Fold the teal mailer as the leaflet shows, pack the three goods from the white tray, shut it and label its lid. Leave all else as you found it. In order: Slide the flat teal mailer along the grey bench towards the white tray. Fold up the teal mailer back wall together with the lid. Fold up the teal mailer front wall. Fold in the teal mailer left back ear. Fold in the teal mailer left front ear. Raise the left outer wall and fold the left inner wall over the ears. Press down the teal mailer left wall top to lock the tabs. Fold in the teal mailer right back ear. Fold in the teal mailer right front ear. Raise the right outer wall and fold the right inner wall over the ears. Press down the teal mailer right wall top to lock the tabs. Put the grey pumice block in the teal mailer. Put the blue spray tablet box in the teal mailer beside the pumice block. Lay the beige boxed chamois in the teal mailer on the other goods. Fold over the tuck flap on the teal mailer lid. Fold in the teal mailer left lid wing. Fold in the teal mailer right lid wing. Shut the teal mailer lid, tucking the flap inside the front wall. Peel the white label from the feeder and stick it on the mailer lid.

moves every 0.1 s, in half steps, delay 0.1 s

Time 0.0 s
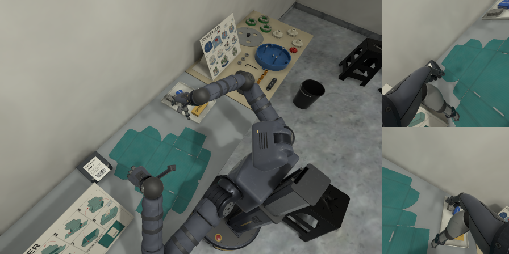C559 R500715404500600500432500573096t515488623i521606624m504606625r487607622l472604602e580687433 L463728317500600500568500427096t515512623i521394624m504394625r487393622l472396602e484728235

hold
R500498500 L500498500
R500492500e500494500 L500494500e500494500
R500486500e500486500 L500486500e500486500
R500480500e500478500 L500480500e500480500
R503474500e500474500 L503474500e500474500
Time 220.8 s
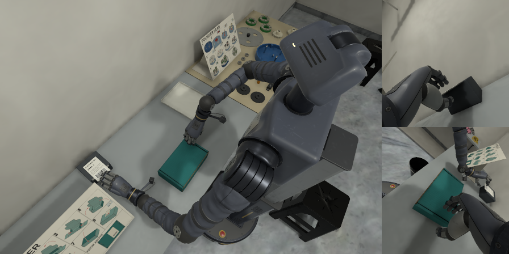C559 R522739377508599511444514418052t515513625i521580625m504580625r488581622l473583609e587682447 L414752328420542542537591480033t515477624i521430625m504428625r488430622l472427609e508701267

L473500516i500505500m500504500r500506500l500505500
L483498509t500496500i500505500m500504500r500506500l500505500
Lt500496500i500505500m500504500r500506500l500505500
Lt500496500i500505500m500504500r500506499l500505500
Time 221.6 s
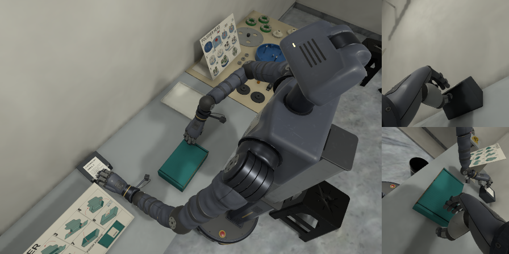C559 R522739377508599511444514418052t515513625i521580625m504580625r488581622l473583609e587682447 L409752331420542542537591480014t515468624i521441626m504438625r488444621l472439609e504701273

Lt500495500i500506500m500504500l501505500
L500500500t499495500i500506500m500504500l501505500
Lt499495500i500501499m500505500r500500499
Lt500495500i500500499m500505500
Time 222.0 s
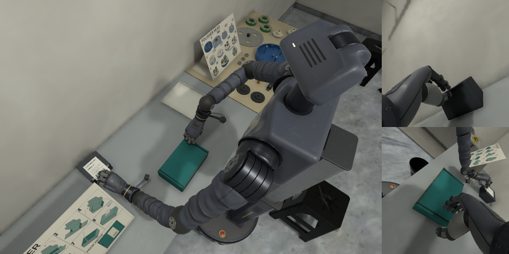C559 R522739377508599511444514418052t515513625i521580625m504580625r488581622l473583609e587682447 L409751331420542542537591480004t515463624i521446626m504443625r488448622l473445609e504701273

Lt500496500m500505500
Lt500497499i500505499m500500499l500503500
Lt501492497i500508498m500501499
L500490500t501487495i499510497m500502498
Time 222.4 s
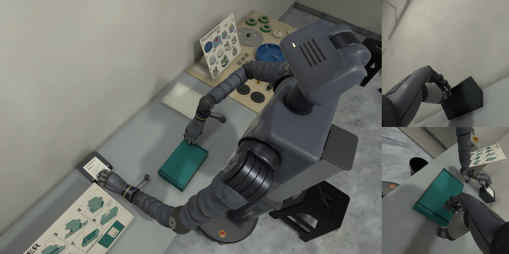C559 R522739377508599511444514418052t515513625i521580625m504580625r488581622l473583609e587682447 L409752331420542542537591480001t515461625i521445626m504446626r488447621l473448609e504701273

L500468500t501486494i499510496m500503498
L500448500t501487495i499510496m500504498r500501500
L501434499r500502499
L507430498t502489496r500501500
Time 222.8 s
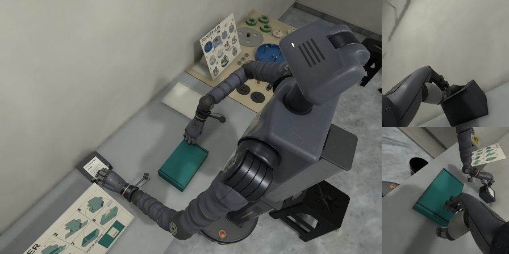C559 R522739377508599511444514418052t515513625i521580625m504580625r488581622l473583609e587682447 L409746331420543542538590480000t515458623i521448626m504446625r488447621l473450609e506700268

L514434503e516486452
L527450506
L541468509
L554484510
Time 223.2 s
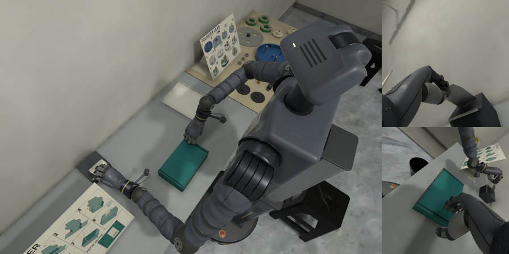C559 R522739377508599511444514418052t515513625i521580625m504580625r488581622l473583609e587681447 L412732331420543542538590480000t515458623i521448625m504446625r488448621l473450609e510698257

L558492511
L561498511501498501500
L563498513
L563500513
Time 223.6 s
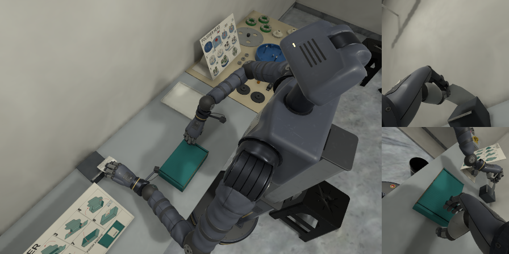C559 R522739377508599511444514418052t515513625i521580625m504580625r488581622l473583609e587681447 L424730334420543542538591480000t515458623i521448625m504446625r488448621l473450609e519700253

L563498513
L563498513500498500500
L563498513
L563500513e535502492
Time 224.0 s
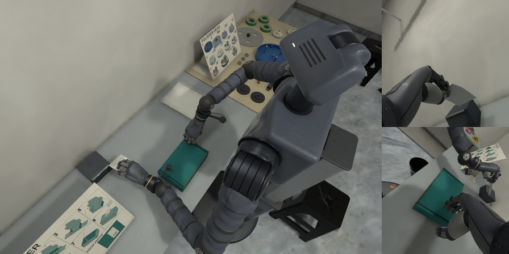C559 R522739377508599511444514418052t515513625i521580625m504580625r488581622l473583609e587681447 L438730336419543541538591481000t515458623i521448625m504446625r488448621l473450609e529702252

L563500513
L561498511
L563498513
L563498513500498500500
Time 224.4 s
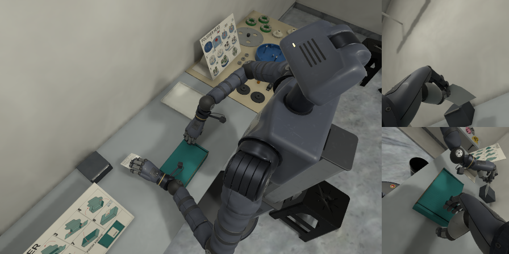C559 R522739377508599511444514418052t515513625i521580625m504580625r488581622l473583609e587681447 L451730339419543540538590481000t515458623i521448626m504446625r488448621l473450609e537702250

L563500513
L563498513
L561498511t501490497m501505498r500501500
L561500511
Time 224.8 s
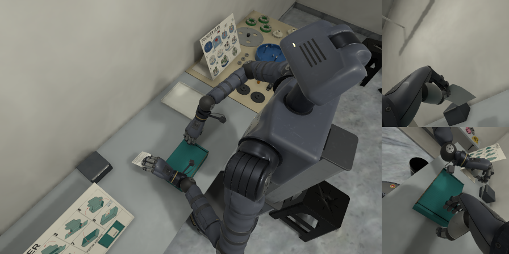C559 R522739377508599511444514418052t515513625i521580625m504580625r488581622l473583609e587681447 L465729341419543540538590481000t515458623i521448625m504446625r488448621l473450609e546702250

L561500511500498500500
L561498514e531498502
L564498514
L563498513
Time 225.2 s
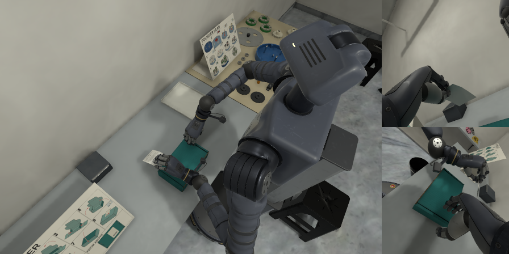C559 R522739377508599511444514418052t515513625i521580625m504580625r488581622l473583609e587681447 L478729344418543539539590481000t515458624i521448625m504446625r488449621l473450609e554702250

L561500511500498500500
L561500511
L563498513
L563498513
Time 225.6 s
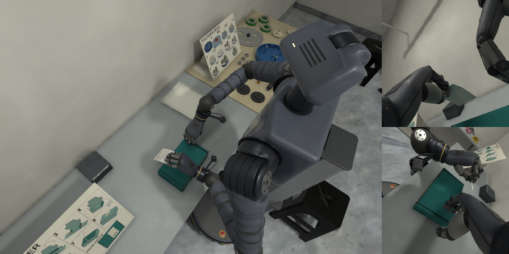C559 R522739377508599511444514418052t515513625i521580625m504580625r488581622l473583609e587681447 L492729346418543538539590482000t515458624i521448625m504446625r488449621l473450609e562701251

L563500513
L561500511500498500500
L561498511
L548498510
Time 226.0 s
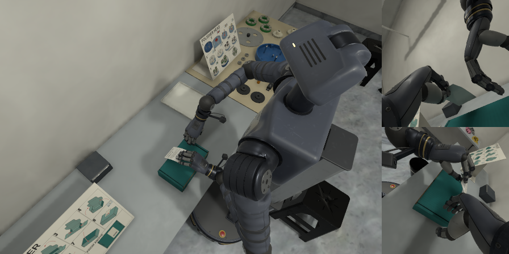C559 R522739377508599511444514418052t515513625i521580625m504580625r488581622l473583609e587681447 L505728348418543537539590482000t515458624i521448625m504446625r488449621l473450609e569700253

L523500505
R500500500
hold
hold
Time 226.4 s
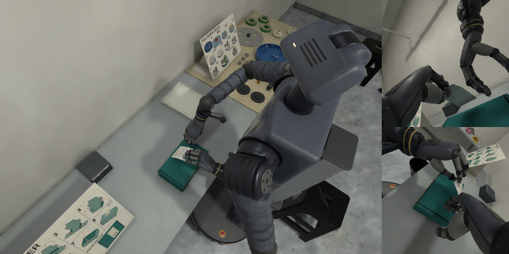C559 R522739377508599511444514418052t515513625i521580625m504580625r488581622l473583609e587681447 L512728350418543537539590482000t515458624i521448625m504446625r488449621l473450609e573699254

hold
hold
L503498500
L504498498
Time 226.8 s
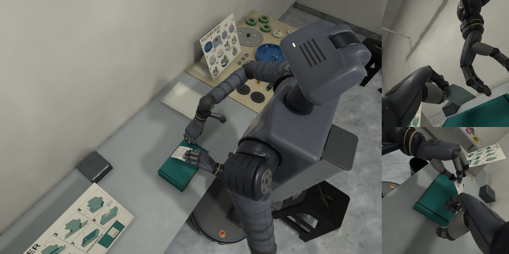C559 R522739377508599511444514418052t515513625i521580625m504580625r488581622l473583609e587681447 L511728350418543537539590482000t515458624i521448625m504446625r488449621l473450609e572699254

L504498498
hold
hold
R491502489 L497516494
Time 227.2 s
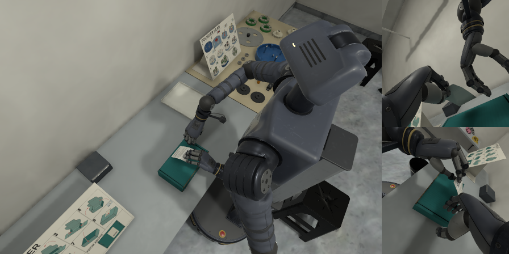C559 R522739377508599511444514418052t515513625i521580625m504580625r488581622l473583609e587681447 L512728350418543537539590482000t515458624i521448625m504446625r488449621l473450609e573699254

R482504475 L493532490t502490496r500501500
R478506468 L497538489e480508500
R478506471 L504536487e484506499
R480506472 L512534487
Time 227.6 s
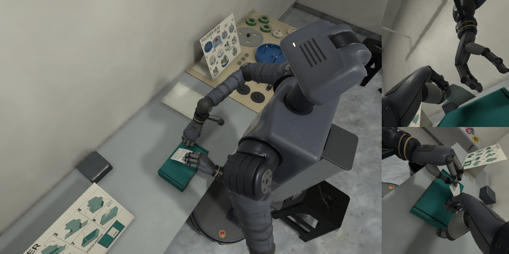C559 R519740373508599511444514418052t515513625i521580625m504580625r488581622l473583609e583683444 L511733348418543537539590482000t515458624i521448625m504446625r488449621l473450609e570700254

R481508471 L520534488
R481508471 L520534491
R481508471 L514536491
R481510471 L510536493
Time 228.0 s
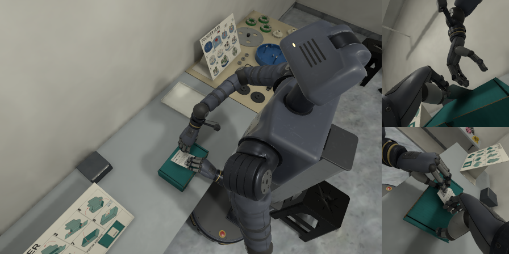C559 R515741367508599511444514418052t515513625i521580625m504580625r488581622l473583609e577686439 L515741345418543537539590482000t515458624i521448625m504447625r488450621l473450609e570701255

R481512471 L508532494
R482516475 L504518496
R488522480 L501508499r500502499
R491526486 L500502500500500500500
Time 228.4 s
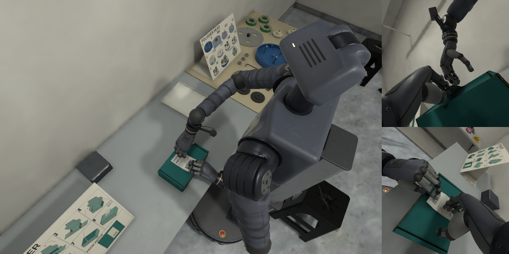C559 R510744361508599511444514418052t515513625i521580625m504580625r488581622l473583609e572688434 L516747344418543537539591482000t515459624i521448625m504447625r487449622l473450609e569702257

R494526492 L500500500
R499526499
R503530506
R506528508i500506501 Lt502487496i499506498r501504498
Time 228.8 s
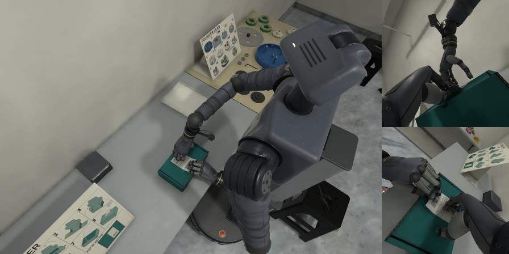C559 R509748358507599510444512418049t515513625i521575624m504579625r488581622l473583609e572690431 L516747344418543537539590482000t515460624i521450625m504448624r487448622l473450609e569702257

Ri500508502
Ri500510502m499503502
Ri500511502 Lt502486495m500502499
Ri500512502 Lt501489496i500504498m500501499r501503498
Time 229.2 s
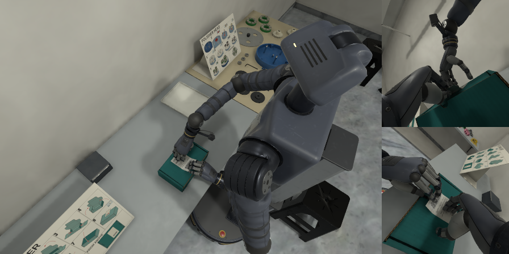C559 R509748358506599508444510418048t515513625i521574624m504578624r488581622l473583609e572690431 L516747344418543537538590482000t515461625i521450625m504448624r487448622l473450609e569702257

Ri500513502m499504502 Lt500496499i500501500r500501500
Ri500514501 Lt500501500i500499500m500499500r500499500l500499500
Ri500515501 Lt500503500i500498500m500498500r500498500l500497500
R503528508i500516501m500504502 Lt500503500i500496500m500496500r500497500l500496500
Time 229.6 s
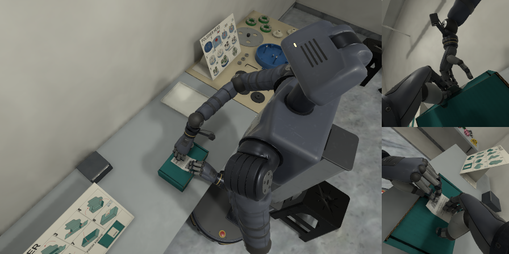C559 R509748358506600508444510418049t515513625i521575625m504579625r488581622l473583609e573690432 L516747344418542537538591482000t515462625i521450625m504448624r487447622l473450609e569702257

Ri500517501 Lt500504499i500495500m500495500r500495500l500495500
Ri500518501 Lt500508499i500488500m500491501r500491499l500489500
Ri500519500m500504502 Lt500508499m500492501r500491499l500491500
Lt500507499r500493500l500493500
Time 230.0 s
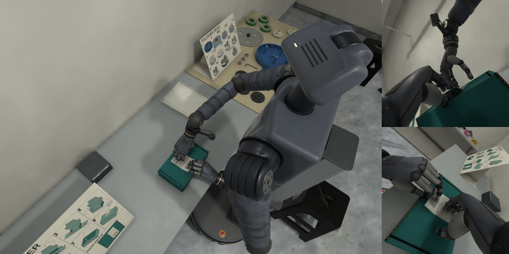C559 R509748358505600508444510418050t515513625i521576626m504580625r488581622l473583609e573690432 L516747344417542537538591482010t515467625i521444625m504442624r487442622l473444609e569702257

Ri500520499 Lt501507499l500494500
Lt501507500i500499500
Ri500520499
Ri500519499 Lt500508501
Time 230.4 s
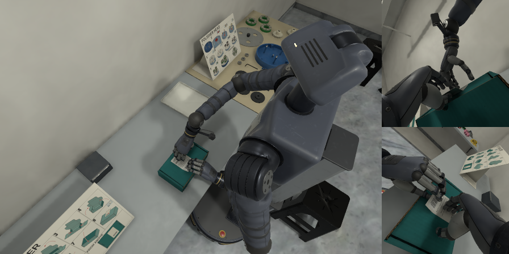C559 R509748358505600508444510418051t515513625i521579625m504580625r488581622l473583609e573690432 L516746344417542537538591483018t515469623i521436625m504436625r487435622l473434609e569702257

Rm499504501
L503506497500504500500t500509502
L508506486500516500500m500499500
Ri501514500 L515508473499530499500t501509502
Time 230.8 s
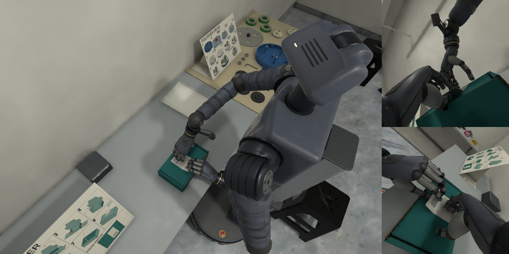C559 R509748358505600508444509418054t515513625i521583625m504581625r488581622l473583609e573690432 L516746344418542538538591482019t515470623i521436625m504436625r487435622l473433609e569702256

Ri501513500 L519506463499538499500t500508501
Ri500511500 L520504456499542499500
Ri498508500 L514500450498542496500t497509501
Ri497504500m499502502 L507498446496540496500
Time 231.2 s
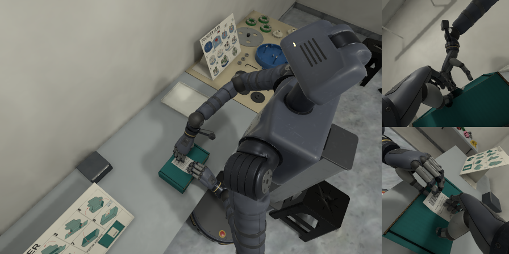C559 R509748358505600507445509417058t515513625i524589625m504582625r488581622l473583609e573690432 L519746340429542557532591474020t518471624i521436625m504435625r487435622l473433609e559697244

Ri497501500m499501502 L489496448496538496500t496508501
R499526510i497499500 L479494447496538496500
R499512507i497497500m500500502 L466486446496530496500t496505500e417444451
R502496504i497496501 L459478444494520497500t499496500e425440456
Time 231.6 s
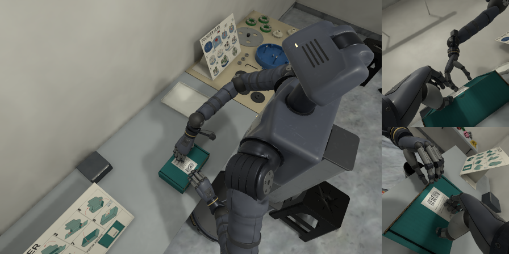C559 R509748358505600507445509417058t515513625i522589625m503582625r488581622l473583609e573690432 L520745329449545573526589463027t515478625i521436625m504435625r487435622l473433609e543687231

R511484497i498494500m500500501 L459476444493516496500t501492499
R524476487i500494500m500499500 L462474444493514496500
R533482477i501495500m501498499 L463474446493514499500
R540496472i502497500m501499499 L462474444493514499500
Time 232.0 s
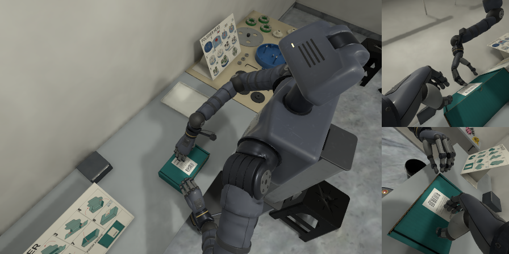C559 R511745357508599510444513418055t515513625i519584626m503582627r488581622l473583609e572690432 L511740317461550577523586455022t514473624i521436625m504435625r487435622l473433609e528674223

R538512475m500499499 L461476443494514497500
R528522482 L459476444494514497500
R517528494 L459476444493514496500
R508528500 L464478448494512497500
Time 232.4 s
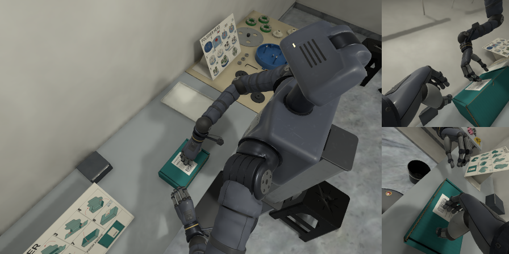C559 R519746352508599511444514418053t515513625i521581626m504580626r488581622l473583609e575693430 L503735305470555578519584449021t515471624i521436625m504435625r487435622l473433609e516660219

R503520503 L478486468496506499500
hold
Ri500502500 L500502500500500500500
Rm501503501 L499502501
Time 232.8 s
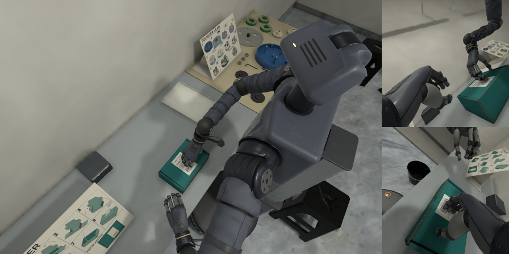C559 R519748351507599510444512418051t515513625i521579625m504578625r488581622l473583609e577694430 L498732298475558578517582445021t515471624i521436625m504435625r487435622l473433609e510651219

hold
Ri500503500m501504501 L499500501
R506512506t500496500i499507501m501508502r500504500l500504500
R506492506t500490500i499515500m501517501r500510500l500508500
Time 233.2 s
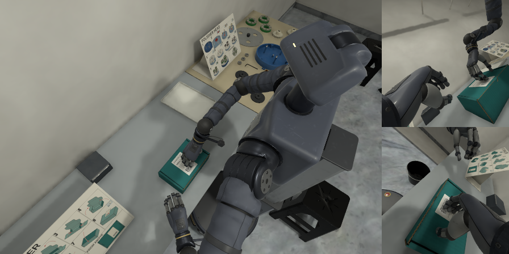C559 R519748351506599510444511418051t515513625i521579625m504579624r488581622l473583609e577694430 L498732298475558578517582445021t515471624i521436625m504435625r487435622l473433609e510652219

R507470510i499517500m501518501
R510454521i500509500
R522452538i501500500m499500500l500502499
R534458557i500496500m499495500l500502499e532466556
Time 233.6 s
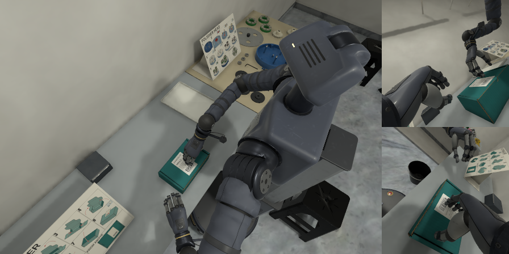C559 R521742354508599511444513418077t515504625i521595625m505597626r488591622l473590609e577692433 L498732298475558578517582445021t515471624i521436625m504435625r487435622l473433609e510652219

R544464573
R548468582i500498500
R551470582
R548468582
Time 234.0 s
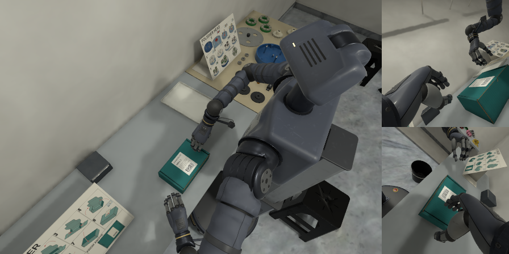C559 R531734370508599511444513418073t515503625i521591625m504591626r488591622l473589609e588684445 L498732298475558578517582445021t515471624i521436625m504435625r487435622l473433609e510652219

R548468582
R548470582
R547472575
R529482547
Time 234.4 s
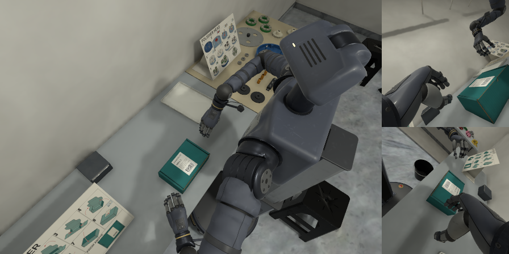C559 R542727388508599511444513418073t515503625i521591625m504591626r488591622l473589609e605672457 L498732298475558578517582445021t515471624i521436625m504435625r487435622l473433609e510652219

R509494517
hold
hold
hold
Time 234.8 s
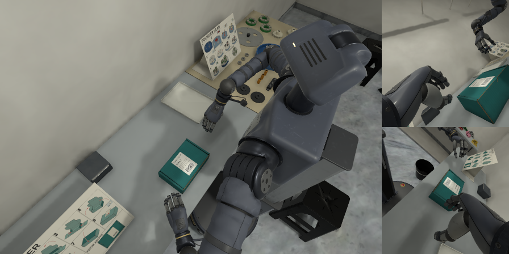C559 R544725392508599511444513418073t515503625i521591625m504591626r488591622l473589609e611667459 L498732298475558578517582445021t515471624i521436625m504435625r487435622l473433609e510652219

hold
hold
R501502501
hold
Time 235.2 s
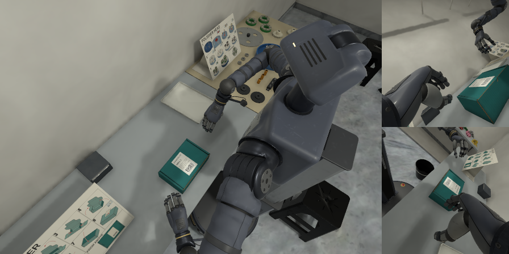C559 R544725392508599511444514418073t515503625i521591625m504591626r488591622l473589609e611667459 L498732298475558578517582445021t515471624i521436625m504435625r487435622l473433609e510652219

hold
hold
hold
hold
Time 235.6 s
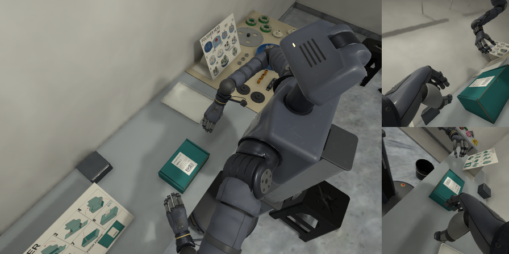C559 R544726392508599511444514418073t515503625i521591625m504591626r488591622l473589609e611667459 L498732298475558578517582445021t515471624i521436625m504435625r487435622l473433609e510652219

hold
hold
hold
hold
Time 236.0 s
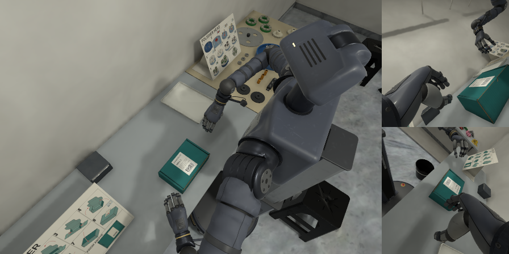C559 R544726392508599511444514418073t515503625i521591625m504591626r488591622l473589609e611667459 L498732298475558578517582445021t515471624i521436625m504435625r487435622l473433609e510652219

done
